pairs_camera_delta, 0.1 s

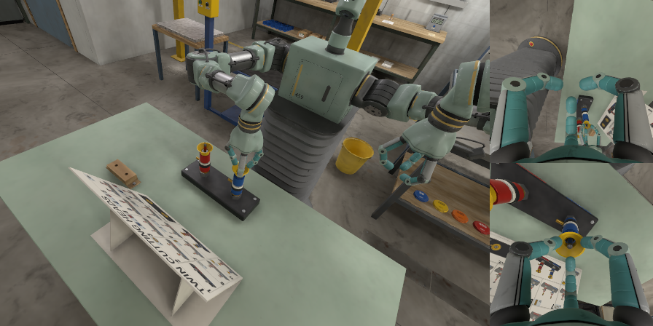R -9 9 697, -13 69 71, 80 50 -33, 35, tips 0 -25 145, 21 13 146, -24 12 146. L 383 23 573, -14 69 71, 5 72 -69, 29, tips 0 22 133, 19 -11 132, -20 -11 132. Base. Camera 685, 13 -69 -71

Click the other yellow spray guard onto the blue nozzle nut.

R: position x=-2 y=+6 z=+6 rotation rx=+0.0 ry=+0.0 rz=+0.0 grip=-14 thumb thumb_x=+0 thumb_y=+14 thumb_z=-6 index index_x=-19 index_y=-12 index_z=-11 middle middle_x=+22 middle_y=-10 middle_z=-11 | L: position x=+0 y=+0 z=+0 rotation rx=+0.0 ry=+0.0 rz=-0.1 grip=-1 thumb thumb_x=+0 thumb_y=+0 thumb_z=+0 index index_x=+0 index_y=+0 index_z=+0 middle middle_x=+0 middle_y=+0 middle_z=+0 | base forward=+0 left=+0 turn_left=+0.0
